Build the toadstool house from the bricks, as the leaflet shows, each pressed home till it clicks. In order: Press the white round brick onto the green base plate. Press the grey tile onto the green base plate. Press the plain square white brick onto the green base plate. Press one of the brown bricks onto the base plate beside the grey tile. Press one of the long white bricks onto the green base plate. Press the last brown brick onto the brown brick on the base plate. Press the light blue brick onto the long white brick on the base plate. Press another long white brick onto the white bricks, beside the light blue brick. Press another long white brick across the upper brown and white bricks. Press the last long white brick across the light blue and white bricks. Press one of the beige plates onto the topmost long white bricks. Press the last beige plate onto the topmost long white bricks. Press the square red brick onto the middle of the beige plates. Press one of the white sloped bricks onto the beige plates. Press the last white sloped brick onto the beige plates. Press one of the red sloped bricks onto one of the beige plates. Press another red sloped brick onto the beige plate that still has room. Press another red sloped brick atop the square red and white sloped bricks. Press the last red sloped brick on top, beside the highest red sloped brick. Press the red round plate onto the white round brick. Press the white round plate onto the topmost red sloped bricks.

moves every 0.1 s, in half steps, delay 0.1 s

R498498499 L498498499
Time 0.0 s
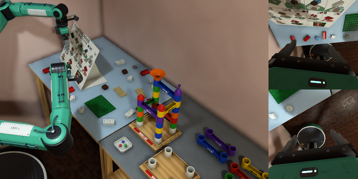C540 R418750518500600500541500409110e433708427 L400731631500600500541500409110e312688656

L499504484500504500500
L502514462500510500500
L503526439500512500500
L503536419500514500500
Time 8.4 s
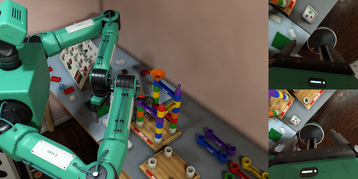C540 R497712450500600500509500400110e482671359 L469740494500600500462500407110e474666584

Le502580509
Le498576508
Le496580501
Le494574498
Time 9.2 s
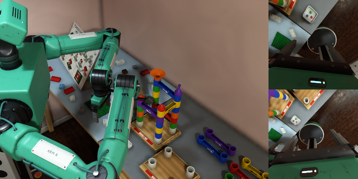C540 R497712450500600500509500400110e482670359 L469740494500600500462500407110e473692586

L483520537500524500460
L476544554500538500460
L474566563500548500460
L474578568498554499463
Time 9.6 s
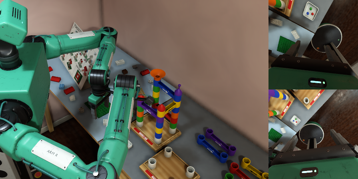C540 R497712450500600500509500400110e482670359 L466747502500600500443500418074e468694593

L477582566500554500500
L479582567500554500500
L481580567500554500500
L484580572500554500500
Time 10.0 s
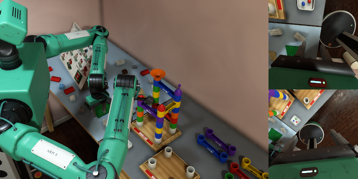C540 R497712450500600500509500400110e482670359 L461766517500600500415500447048e454701607

L485578573501554498500
L483574574501554498500
L480570577500554500500
L471562581500554500500
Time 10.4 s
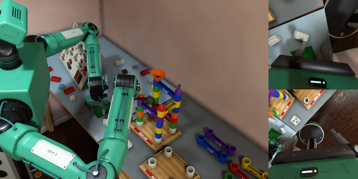C540 R497712450500600500509500400110e482670359 L458783533500600500401500486048e439702619

L457550579500554500500e428478542
L435528573500554500500
L420506562501554498500
L412492548501554498500
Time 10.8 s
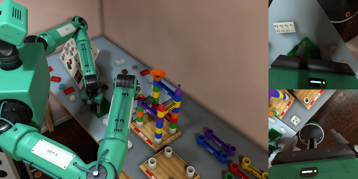C540 R497713450500600500509500400110e482671359 L449792549500600499402500521048e421698628

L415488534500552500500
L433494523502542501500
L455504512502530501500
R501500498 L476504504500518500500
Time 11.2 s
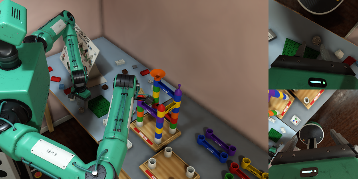C540 R497712450500600500509500400110e482671359 L430791557501600500418500558048e403693634

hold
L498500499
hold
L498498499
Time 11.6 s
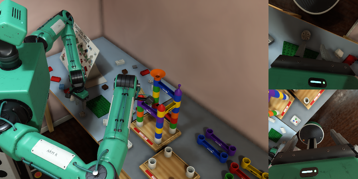C540 R498712450500600500509500400110e482671359 L429792558500600500421501562048e401692634

hold
L501498498
L519498499
L542498499
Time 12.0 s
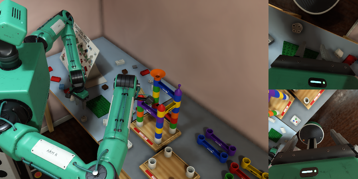C540 R497712451500600500509500400110e482671359 L429791558500600500421500562048e401692634

L560502486e560508488
L563508468e583518478
L526500451e573522477
L477488441
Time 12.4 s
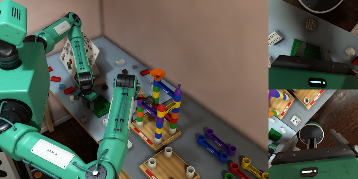C540 R498712451500600500509500400110e482671359 L440792555500600500421500562048e412694632

L454488451
L457498469
L473502486
hold
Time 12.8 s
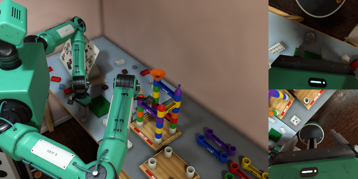C540 R497712450500600500509500400110e482671359 L434791545501600500421501562048e419699629

hold
hold
L503506488
L506512479
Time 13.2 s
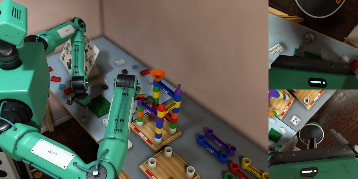C540 R498712450500600500509500400110e482671359 L433792545500600500421501562048e419700629

L507514477
L505516481
L501526488
L499536496
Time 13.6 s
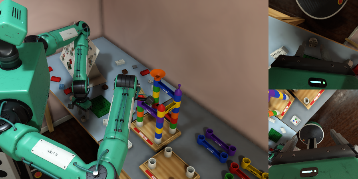C540 R498713450500600500509500400110e482671359 L435796540500600500421500562048e425704626

L498528499
L498512499
hold
hold
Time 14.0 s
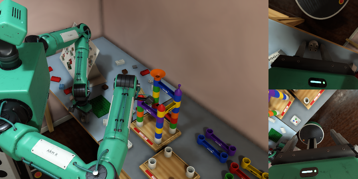C540 R498712450500600500509500400110e482671359 L435801540500600500421500562048e426707624

L498498499500500500472
hold
hold
hold
L498494499
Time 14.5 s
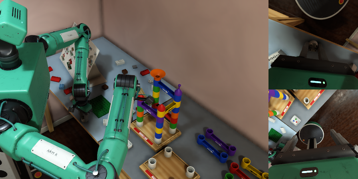C540 R498712450500600500509500400110e482671359 L435800540500600500421500562030e426707624

L498466499
L503438503
L520446518502504501500e491456516
L541472537502508501500
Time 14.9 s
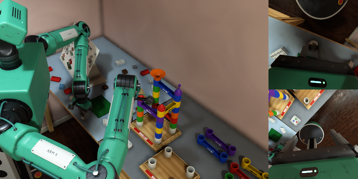C540 R498712450500600500509500400110e482671359 L435796540500600499421501562030e425704626

L559496556500508500500
L564508574500508500500
L551502590500510500500
L532488599500510500500
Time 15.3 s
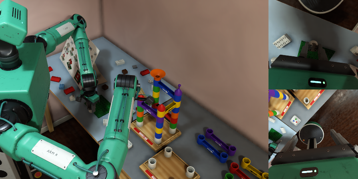C540 R498713450500600500509500400110e482671359 L447791552500600500425500566030e418695630

L513484606501510498500
L503488605501510498500
L505504599500510500500
L511520584500510500500
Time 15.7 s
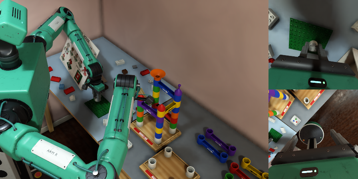C540 R497712451500600500509500400110e482671359 L451789575500600500430500572030e398687635

L510532561502510501500
L507532535502508499500
L502520515
L498504501500502500500
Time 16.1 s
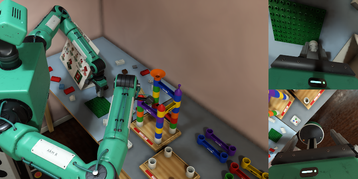C540 R498713451500600500509500400110e482671359 L454795589500600500436500576030e394686636

hold
hold
L501498498
hold
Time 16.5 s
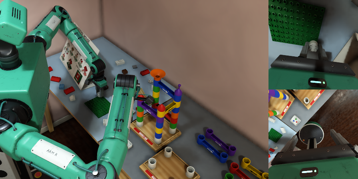C540 R497712451500600500509500400110e482671359 L453796590500600500436500577030e394686636

L501502498
L501506496
L501508496
L504504501
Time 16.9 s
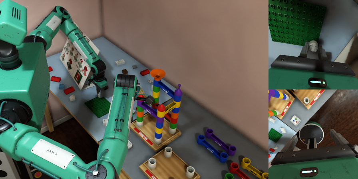C540 R497712451500600500509500400110e482671359 L454797589500600500436500577030e395687636

L502500501
L497498497
L495500496
L498500499
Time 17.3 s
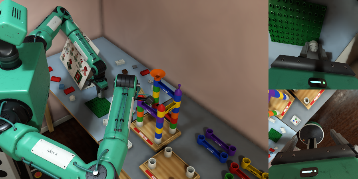C540 R498712451500600500509500400110e482671359 L454798589500600500436500577030e396687636

hold
L497500497
hold
L500502500
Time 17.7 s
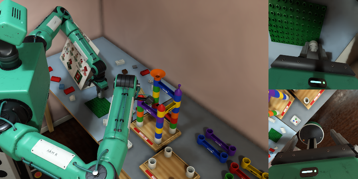C540 R497712451500600500509500400110e482671359 L454798589500600500436500577030e396687636

L499502502
L498502501
hold
L499502498e511500499
Le515498498
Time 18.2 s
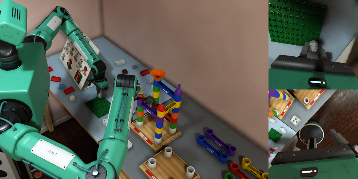C540 R498712450500600500509500400110e482671359 L454798590500600500436500577030e396687635

L499504498
L496514499
L496530499
L496532499
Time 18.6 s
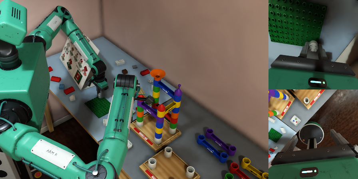C540 R497712450500600500509500400110e482671359 L454799590500600500436500577030e397687635

L496532499
hold
L496532499
hold
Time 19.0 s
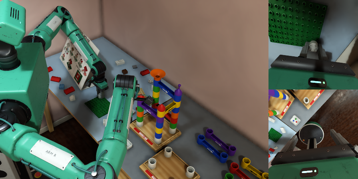C540 R497712450500600500509500400110e482671359 L454799590500600501436500577030e398687635

L496522499
L496506499
L496498499
hold
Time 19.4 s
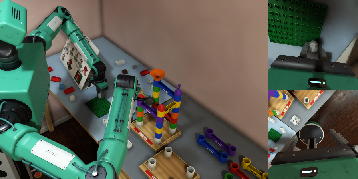C540 R498713450500600500509500400110e482671359 L454799590500600500436500577030e397687635

L499498498500500500512
hold
hold
hold
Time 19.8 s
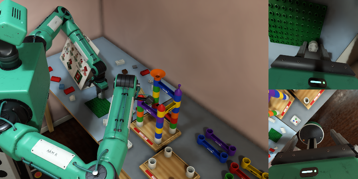C540 R497712450500600500509500400110e482671359 L454799590500600500436500577042e397687635

L498478499
L498444499
L505430504501492498500
L519444514500480500500
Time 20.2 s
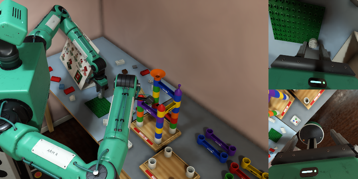C540 R498712451500600500509500400110e482671359 L455792590500600500436500577042e393686636

L539464532500472500540
L559474550500470500540
L570480562500470500540
L573486566500470500536
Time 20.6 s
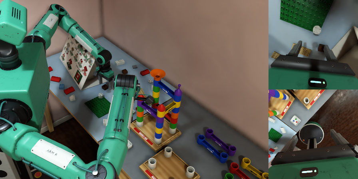C540 R498712451500600500509500400110e482671359 L465784598500600500421500562085e391684636

L570490570500470500500
L566492575502470501500e545498496
L560496580502470499500e541496495
L555500584501470498500
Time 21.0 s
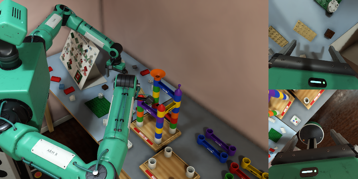C540 R497712451500600500509500400110e482671359 L478783613499600499410500545110e399684635

L543506589500470500500
L533508595502468501500
L526508597502468499500
L524508596501470498500
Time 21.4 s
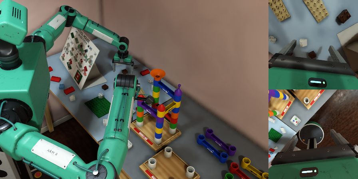C540 R498712451500600500509500400110e482671359 L489784635499600499402500519110e406685634

L525508595501470498500e549508489
L526508597502470501500e559512484
L529508594502470501500
L528512585502470499500
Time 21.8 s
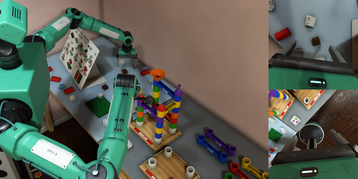C540 R497712451500600500509500400110e482671359 L494786654500600499400500499110e415687632

L520516568502470499500
L513520548502470501500
L507518525502476501500
L502508507
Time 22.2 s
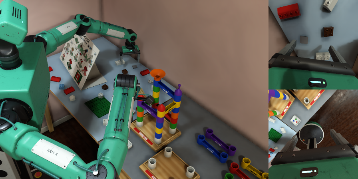C540 R498712451500600500509500400110e482670359 L500791670500600500403500474110e427694627

hold
L497496497501500498500
hold
hold
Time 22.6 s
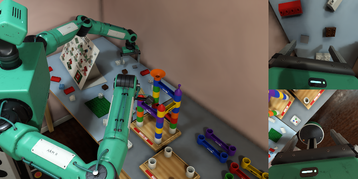C540 R497712450500600500509500400110e482670359 L500791671500600500404500472110e428696626

hold
hold
L499496496
hold
hold
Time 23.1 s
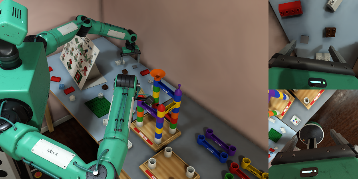C540 R498712451500600500509500400110e482670359 L500792671500600500404500472110e428695626

hold
L497508497500502500500
L496524499500504500500
L498536499
L499542498
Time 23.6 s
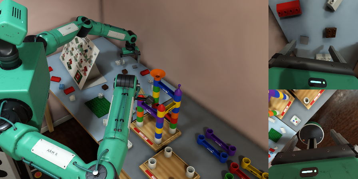C540 R497712451500600500509500400110e482671359 L500793671500600500404500473110e429697625

L497530497
L499514498
L498502499
hold
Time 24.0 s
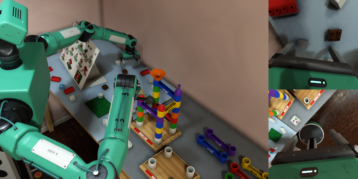C540 R498712451500600500509500400110e482670359 L500801671500600500404500473110e432703622

hold
L499498496500500500460
L499498496500500500460
L497496497500500500460
L496496499500500500460
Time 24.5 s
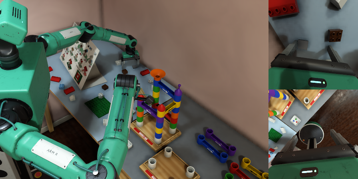C540 R498712451500600500509500400110e482670359 L500802671500600500404500473100e433703622

L497496497500500500460
L499496498502500501462
hold
hold
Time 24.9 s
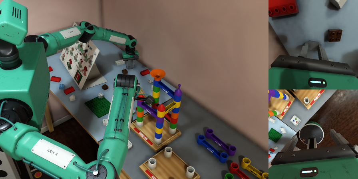C540 R498712451500600500509500400110e482670359 L500802671500600500404500473031e433703622

L497492497
L497462497e495474511
L498434493e479454521
L491432474500496500500e463448527
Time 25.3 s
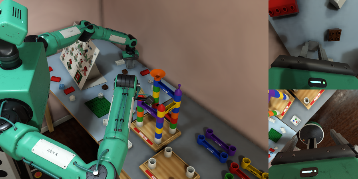C540 R498713451500600500509500400110e482671359 L500799671500600500404500473031e431700623

L484448448498490499500e452452528
L479464421498488499500e447460526
L477476404500488500500e450470521
L476484395499490502500e463478514
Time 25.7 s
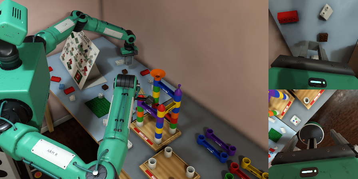C540 R497712451500600500509500400110e482671359 L497788661500600500405500468031e420689630

L476490393499490502500
L476494393498488499500
L478494394498488499500
L476496393499490502500
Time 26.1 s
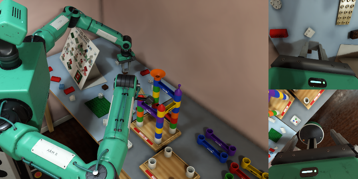C540 R498712450500600500509500400110e482670359 L493786638500600501408501460031e411685633

L474498395499490502500
L466500399500488500500e498494501
L460500399498488499500
L455502402498488499500
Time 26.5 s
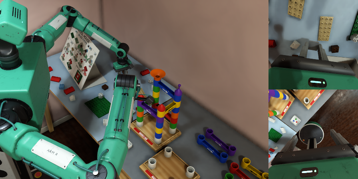C540 R498713451500600500509500400110e482671359 L487786616500600501412500452031e408684634

L448504404500488500500
L445506407500490500500
L442508411499490502500
L445510416499488502500
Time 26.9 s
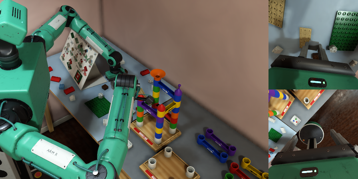C540 R497712451500600500509500400110e482671359 L477787595501600501416501445031e406685634

L451514426500488500500e518506497
L462518443498490499500
L473520463498490499500
L485514481
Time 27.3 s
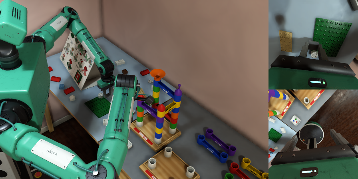C540 R497712450500600500509500400110e482671359 L467790579500600500421500438031e409687634

L493504494500498500500
hold
hold
L498516501
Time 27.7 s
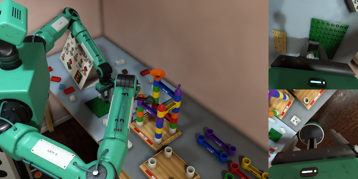C540 R498712451500600500509500400110e482671359 L465792577500600500423500436031e410688633

L497532503
L497530503
L498518499
L499508496
